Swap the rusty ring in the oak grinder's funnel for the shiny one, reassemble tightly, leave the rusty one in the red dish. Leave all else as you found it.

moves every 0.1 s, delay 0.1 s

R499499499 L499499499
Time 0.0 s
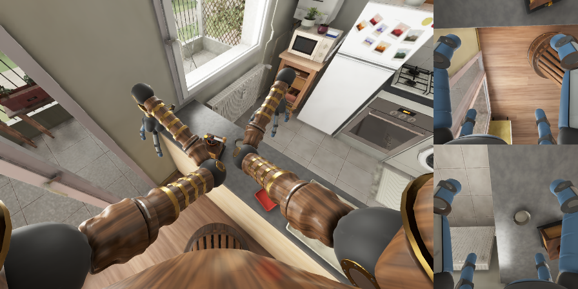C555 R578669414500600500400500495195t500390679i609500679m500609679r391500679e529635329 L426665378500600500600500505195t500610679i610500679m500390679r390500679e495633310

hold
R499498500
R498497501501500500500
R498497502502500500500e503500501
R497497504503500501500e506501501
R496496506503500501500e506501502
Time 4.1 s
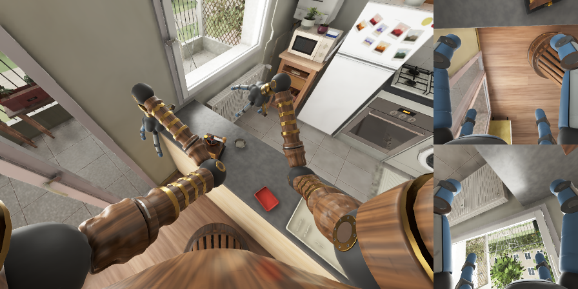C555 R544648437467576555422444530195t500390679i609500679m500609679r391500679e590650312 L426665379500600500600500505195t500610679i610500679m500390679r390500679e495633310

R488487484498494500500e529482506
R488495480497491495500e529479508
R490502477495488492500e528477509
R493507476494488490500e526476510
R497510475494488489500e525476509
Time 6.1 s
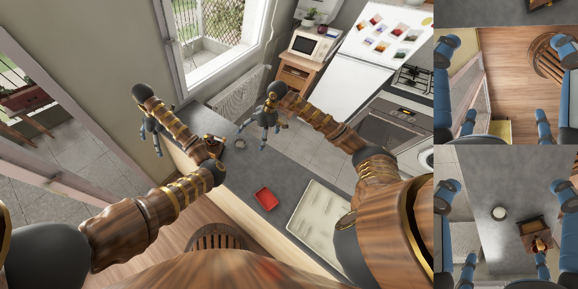C555 R560668390497600504400497496195t500390679i609500679m500609679r391500679e635613314 L426665379500600500600500505195t500610679i610500679m500390679r390500679e495633311

R505502492497499498500e502495502
R503501494e500497502
R501500496499500499500
hold
hold
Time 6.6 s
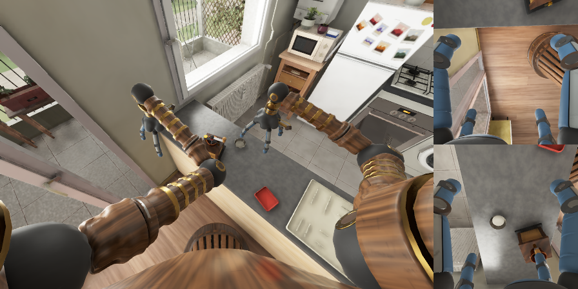C555 R563669387500600500400500495195t500390679i609500679m500609679r391500679e636611314 L426665379500600500600500505195t500610679i610500679m500390679r390500679e495633311

hold
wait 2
R498498498
hold
hold
R499499498
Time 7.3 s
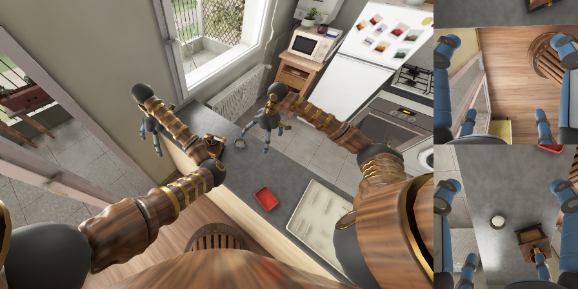C555 R562669387500600500400500495195t500390679i609500679m500609679r391500679e636611314 L426665379500600500600500505195t500610679i610500679m500390679r390500679e495633311

hold
B500501499
B498508490
B496521473
B495534457
B494540450
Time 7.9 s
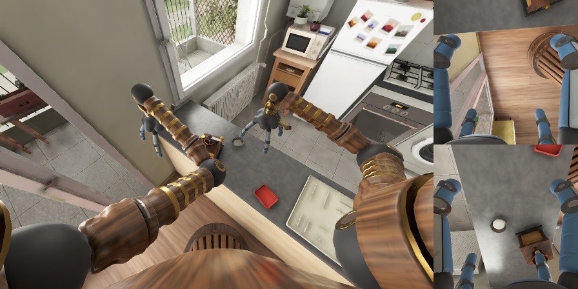C555 R561669386500600499400500495195t500390679i609500679m500609679r391500679e634611316 L425664378500600500600500505195t500610679i610500679m500390679r390500679e493633310

B493538454
B495527467
B498512485
hold
hold
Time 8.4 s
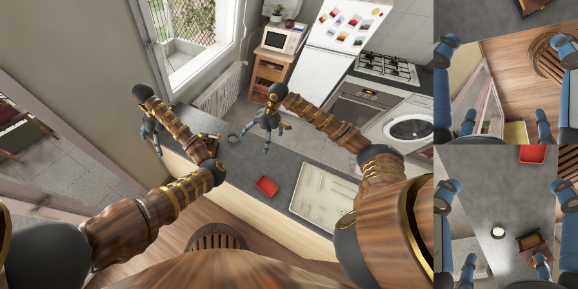C555 R564668388500600500400500495195t500390679i609500679m500609679r391500679e639611316 L427665380500600500600500505195t500610679i610500679m500390679r390500679e498633312

hold
hold
hold
hold
hold
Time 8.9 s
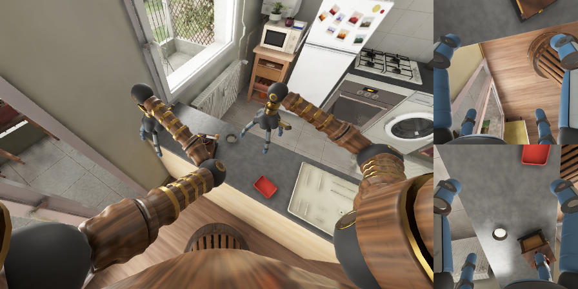C555 R562668386500600500400500495195t500390679i609500679m500609679r391500679e636611314 L425664378500600500600500505195t500610679i610500679m500390679r390500679e494633311

hold
hold
L500499499
Ri506500498r494500498
R497498498i516500493r484500493
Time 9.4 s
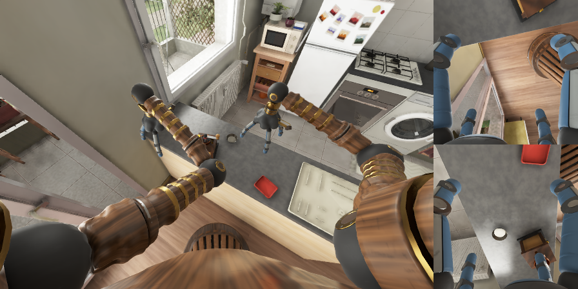C555 R562669386500600500400500495195t500390679i610500679m500609679r390500679e636611314 L426665379500600500600500505195t500610679i610500679m500390679r390500679e494633310

Ri524500488r476500488 L498500498
Ri528500482r472500482
Ri519500487r481500487
Ri513500490r487500490
hold
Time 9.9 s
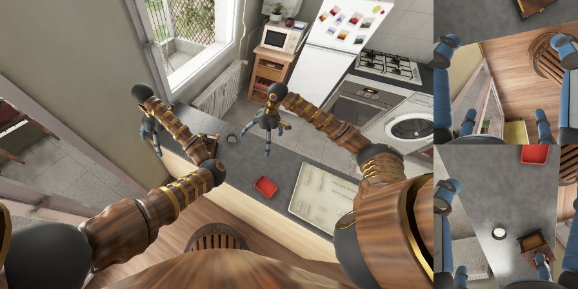C555 R562668387500600500400500495195t500390679i642500661m500609679r358500661e636611314 L426665379500600500600500505195t500610679i610500679m500390679r390500679e495633311

R499499498
R498498498500501500500t500503500m500497500 L498498500500499500500t500497500i497500500m500503500r503500500
R497494499500508500500t500508500m500492500e501491506 L495493505500496500500t500492500i491500500m500509500r509500500e504485512
R495490501500515500500t500512500m500488500e502483510 L493489513500493500500t500488500i488500500m500512500r512500500e509470522
R492491503500517500500t500510500m500489500e497490511 L489495528500491500500t500490500i489500500m500511500r511500500e508455532
